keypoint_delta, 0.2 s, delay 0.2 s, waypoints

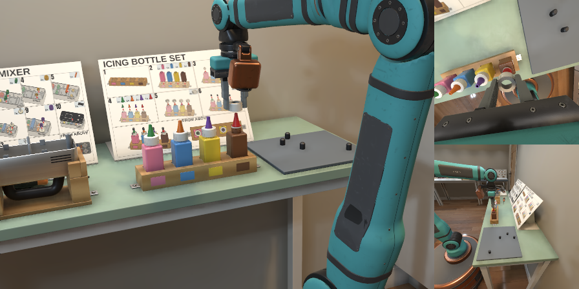R 32 328 1343, 0 100 0, 96 0 27, 35. Camera 506, -1 31 95, 100 4 0

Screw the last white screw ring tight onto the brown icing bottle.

R500517500510500503491499497
